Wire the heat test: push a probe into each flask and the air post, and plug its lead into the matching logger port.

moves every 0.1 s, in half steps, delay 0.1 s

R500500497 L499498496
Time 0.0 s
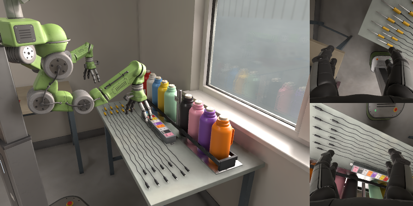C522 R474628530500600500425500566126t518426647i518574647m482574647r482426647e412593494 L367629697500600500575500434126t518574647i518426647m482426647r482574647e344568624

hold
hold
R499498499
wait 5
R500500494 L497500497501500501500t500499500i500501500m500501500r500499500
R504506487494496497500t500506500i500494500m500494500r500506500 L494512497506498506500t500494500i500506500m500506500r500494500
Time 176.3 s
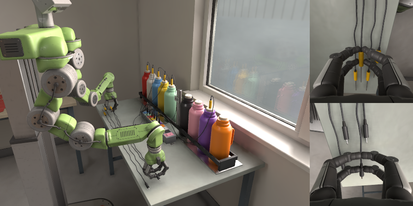C522 R498681474502600506593496537000t518494630i518505630m482510628r482490628e419618460 L412676657503600497410502457002t519508646i518491646m482488646r482512646e391626585

R542468509533520494500 L574458448476492481500
R542474509534520492500 L580466445474492478500
R541476511533520491500 L582466443474492478500
R541478511533520491500 L580468442474492478500
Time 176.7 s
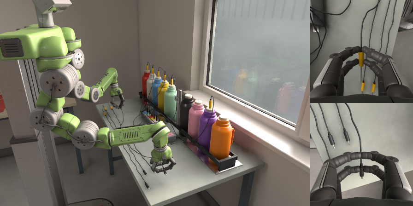C522 R507674477510595529597484520000t518494630i518505630m482510628r482490628e424616459 L429667646517597481413506452002t519508646i518491646m482488646r482512646e393619585

R542476509533520491500 L580468445474492478500
R541476508531520492500 L580468445474492478500
R538476505533520494500 L582466443474492478500
R540474501533520491500 L580464442474492478500
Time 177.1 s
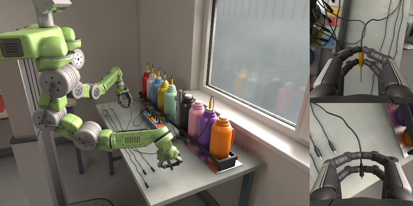C522 R517669480520585548597476501000t518494630i518505630m482510628r482490628e427616457 L447660634533588466417509445002t519508646i518491646m482488646r482512646e396614585

R540474498533520491500 L577462442474492478500
R537474495533520491500 L575458442474490478500
R537470492533520491500 L575454442475492480500
R536470488533520491500 L572452442476492481500
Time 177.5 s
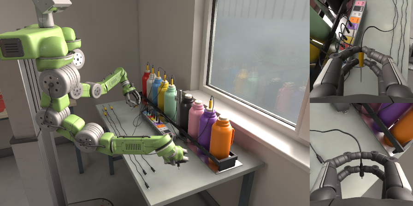C522 R526662480533570563594473480000t518494630i518505630m482510628r482490628e429617455 L464652621547575453422511438002t519508646i518491646m482488646r482512646e398611583

R537468484531520492500 L568448443476492481500
R536468482533522494500 L565442443478492480500
R536466479533520491500 L563440442479492481500
R534466475533520491500 L559436443479494481500e506506483
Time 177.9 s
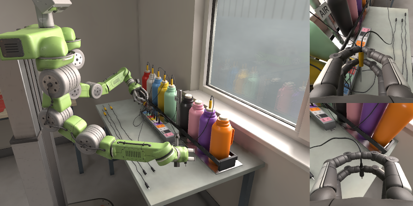C522 R535655477547551572588475460000t518494630i518505630m482510628r482490628e430617452 L479640609559559445427510432002t519508646i518491646m482488646r482512646e400610580

R534464472533520491500 L556436443479494484500e506506483
R533462471533520491500e503506494 L556434443479494484500e506506483
R534460470531520492500 L556434443481494483500
R534462470531520492500 L556436446481494483500
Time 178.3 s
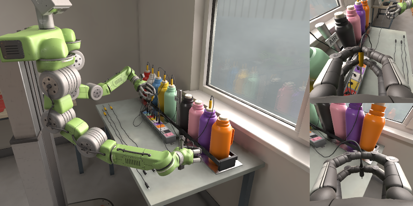C522 R543647471560530574580482442000t518494630i518505630m482510628r482490628e432619450 L493626597568544441431508428002t519508646i518491646m482488646r482512646e401611576

R533464471533522491500 L556436446481494483500
R533462471533522491500 L555436444481492483500
R532462472531520492500 L555436444481492483500
R524468476524516493500 L556438443481494483500
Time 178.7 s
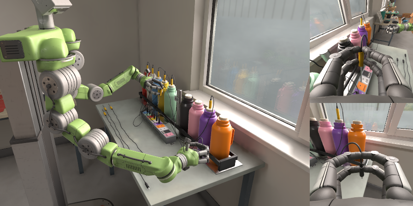C522 R551638465572509568569494428000t518494630i518505630m482510628r482490628e434620449 L506611585575527439436506423002t519508646i518491646m482488646r482512646e403611573

R517480483518512496500 L556440440482492484500
R509488492 L555444436483490486500
L555448430485490487500
L552456425489490488500
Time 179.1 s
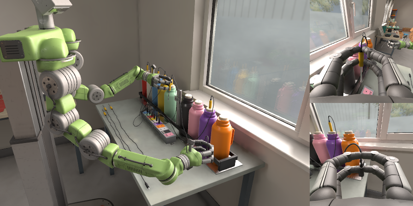C522 R555634462577500564564501423000t518494630i518505630m482510628r482490628e435621448 L519599572580511441441502419002t519508646i518491646m482488646r482512646e405612569

L550462419490488490500
L548470415492488491500
L547478410494486494500
L544484407496486496500
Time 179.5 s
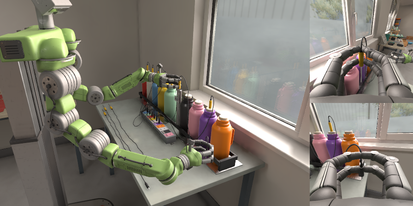C522 R555634462577500564564500423000t518494630i518505630m482510628r482490628e435621448 L531591554585502447447500415002t519508646i518491646m482488646r482512646e407612563

L540490406497486497500
L540494406501486499500
L543496406501486499500
L545496412500486500500
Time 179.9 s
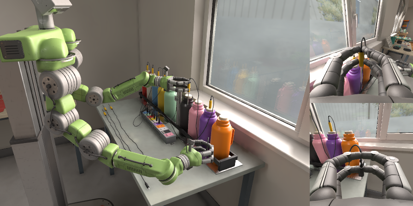C522 R555634462577500564564500423000t518494630i518505630m482510628r482490628e435621448 L541589534590500456456500410002t519508646i518491646m482488646r482512646e410611557

L552498419500488500500
L562498429501490499500
L569498439503492500500
L573498452
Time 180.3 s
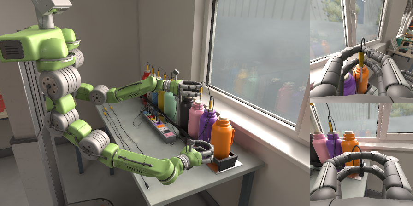C522 R555634462577500564564500423000t518494630i518505630m482510628r482490628e435621448 L554588517593499464464500407002t519508646i518491646m482488646r482512646e418606550

L576500463
L577500470503498500500
L577500476
L565498481
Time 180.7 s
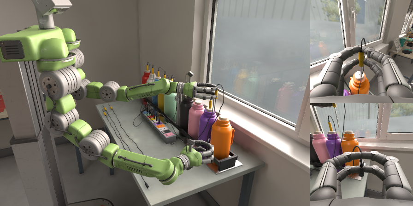C522 R555634462577500564564500423000t518494630i518505630m482510628r482490628e435621448 L571588509594499465465501406002t519508646i518491646m482488646r482512646e434599545

L550498488
L526500495
hold
L497498503
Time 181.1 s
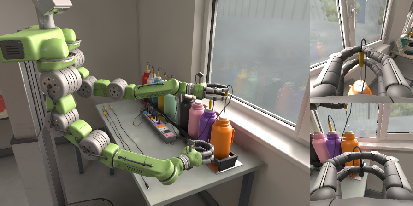C522 R555634462577500564564500423000t518494630i518505630m482510628r482490628e435621448 L580588506594500465465501406002t519508646i518491646m482488646r482512646e445594542

hold
hold
hold
R497498503 L497500503
L496502504
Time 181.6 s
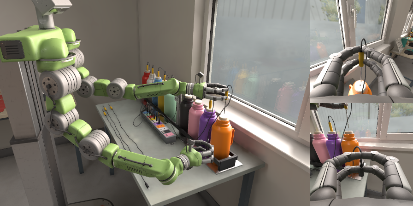C522 R555634462577500564564500423000t518494630i518505630m482510628r482490628e435621448 L580588506594500465465501406002t519508646i518491646m482488646r482512646e445594542

R497496503
R497496503
hold
hold
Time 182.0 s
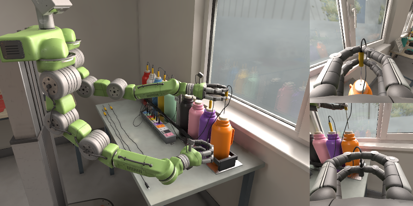C522 R555634462577500564564500423000t518494630i518505630m482510628r482490628e435621448 L580589507594500465465501406002t519508646i518491646m482488646r482512646e445595543

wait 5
L496496501
L494494503
hold
hold
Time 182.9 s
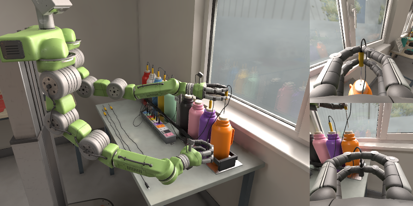C522 R555634462577500564564500423000t518494630i518505630m482510628r482490628e435621448 L580588507594500465465501406002t519508646i518491646m482488646r482512646e445594543

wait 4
L496508501
L497518503
L497520503
L497514503501500499500
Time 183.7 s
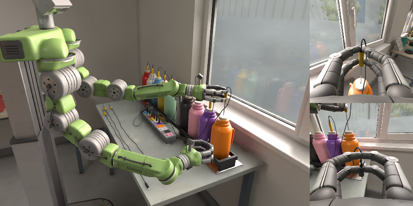C522 R555634462577500564564500423000t518494630i518505630m482510628r482490628e435621448 L580591507594500465465501406002t519508646i518491646m482488646r482512646e445596543

hold
hold
hold
hold
L497516500t500492496i500511495m500513495r500488495
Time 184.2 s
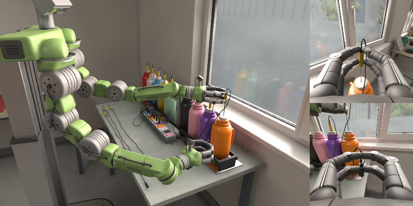C522 R555634462577500564564500423000t518494630i518505630m482510628r482490628e435621448 L580593507594500465465502406002t519508646i518491646m482488646r482512646e445597543

L497534500t500487494i500519491m500520491r500480491
L499544501t500484492i500522488m500524488r500476488
L499546501i500522488
L499550501i500522488
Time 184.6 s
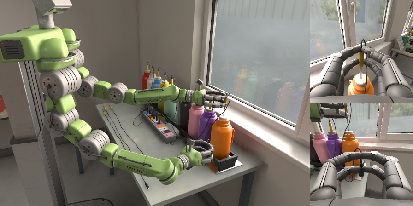C522 R555634462577500564564500423000t518494630i518505630m482510628r482490628e435621448 L580599507594500465465502406000t519507646i518491646m482488646r482512646e445601543

L497564500
L500566500
L501558499
L500550500
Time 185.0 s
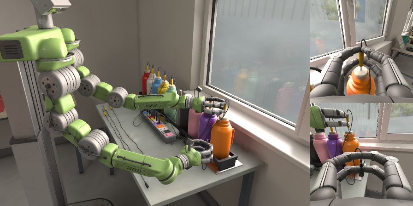C522 R554634462577500564564500423000t518494630i518505630m482510628r482490628e435621448 L580607507594499466466502406000t519507646i518491646m482488646r482512646e446608543

L500548500
L500534500
hold
hold
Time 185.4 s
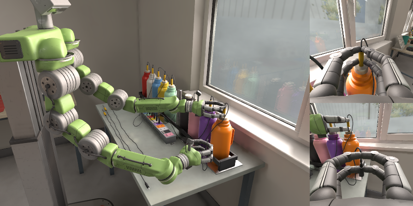C522 R554634462577500564564500423000t518494630i518505630m482510628r482490628e435621448 L580611507594498466466502406000t519507646i518491646m482488646r482512646e446611543

L500520500t499486493i500520490m500522490r500479490
L500508500t499489495i500517492m500518492r500482492
L500502500t499490495i500514493m500516493r500484493
L497498500t500491496i500513494m500514494r500486494
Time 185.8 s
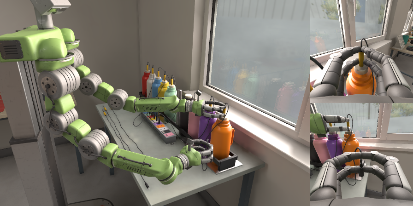C522 R554634462577500564564500423000t518494630i518505630m482510628r482490628e435621448 L580611507594499465465502406000t519507646i518491646m482488646r482512646e445610543

L497498500t500492497i500511495m500513495r500487495
Lt500493497m500512495r500488495
Li500510496r500489496
Lm500511496
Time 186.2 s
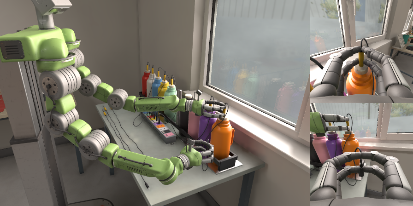C522 R555634462577500564564500423000t518494630i518505630m482510628r482490628e435621448 L580611507594500465465502406001t519508646i518491646m482488646r482512646e445610543

Lt500493497i500509496
Lt500494497r500490496
Lt500498498i500505497m500507497r500493497
Lt500505500i500497500m500500499r500500499
Lt500510501i500492501m500495500r500505500
Lt500510501i500491501m500494500r500506500
Lm500494501r500506501
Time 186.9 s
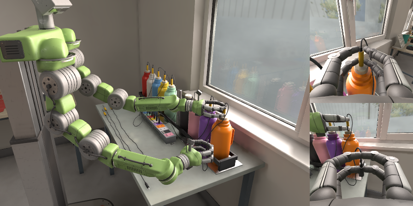C522 R555634462577500564564500423000t518494630i518505630m482510628r482490628e435621448 L580611507594500465465502406012t519514646i518486646m482485646r482515646e445609543

Lt500502500i500497500m500497500r500503500
Lm500499500
L493496504r500499500
L479494510
R497498506 L460494516
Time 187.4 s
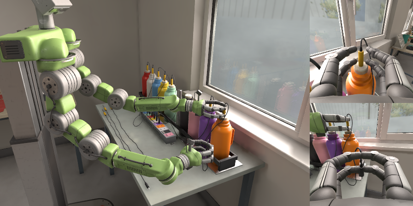C522 R555634462577500564564500423000t518494630i518505630m482510628r482490628e434621448 L580611507594500465465502406021t519518647i518482646m482481646r482519646e445610543

R491498522500498500500 L439492526
R482500545500494500500 L424488537499500499500
R473504570499492499500 L417488549497500500500
R470506590499490499500 L416488556497502500500
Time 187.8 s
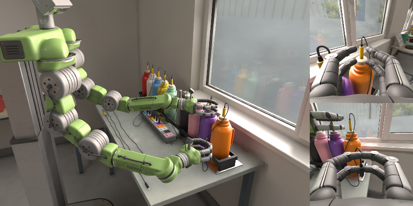C522 R553634466576500565565501424000t518494630i518505630m482510628r482490628e433621450 L569610512594500465465502406021t519518647i518482646m482481646r482518646e433614546

R468506600500488500500i500469472 L417490561
R468506600500486500500 L420490566499504499500
R467506598500486500500 L425492575497508500500
R467506598500488500500 L432492579497510500500
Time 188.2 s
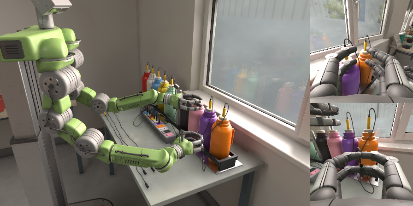C522 R547636487570501571571500430000t518494630i518505630m482510628r482490628e427623455 L551608525593500464464500407021t519518647i518482646m482481646r482518646e416621552

R468506600500488500500t500521482 L440490585500512500500
R467506598500488500500 L445492590501514499500
R467506598500486500500e495496515 L449492594500514497500
R467508598500486500500r500530476 L450492595499516499500
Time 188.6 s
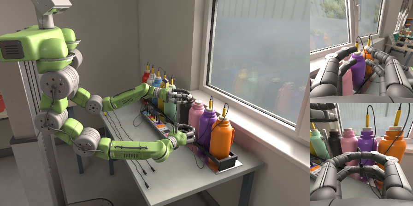C522 R540638509564501577577500436000t519494630i518505630m482510628r482490628e424624459 L537607542590501457457500410021t519518647i518482646m482481646r482518646e407624558

R469506597500488500500 L450496595500516500500
R467508598500488500500 L449502594504514501500
R467506598500486500500 L447508590506514503500
R467506598500486500500m500470476 L446516588507514504500
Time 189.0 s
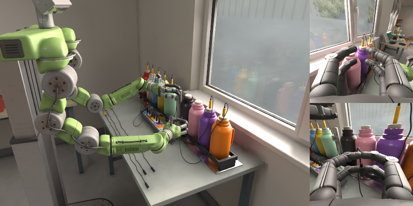C522 R533639530556501583583500444000t519494630i518505630m482510629r482490628e423624462 L526607562585502447447500415021t519518647i518482646m482481646r482518646e405624564

R469506597500488500500 L443526585511512509500
R469508597500488500500 L441534580514510512500
R467506596500488500500 L441540574515508513500
R467504596500488500500 L442544570517508514500
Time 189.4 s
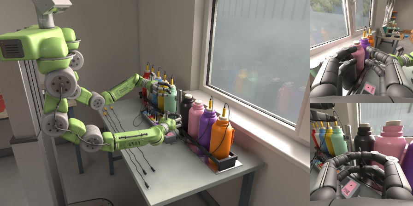C522 R526641552548501588588500452000t519494630i518505630m482510629r482490629e426625467 L514613580580511441440502420021t519518647i518482646m482481646r482518646e404623571

R467506596499486501500 L441546568518508513500
R469506597497486500500e529490542 L439548567520506514500
R467510596500488500500e529488544 L439550567518506516500
R467514590500488500500 L439548567518508516500
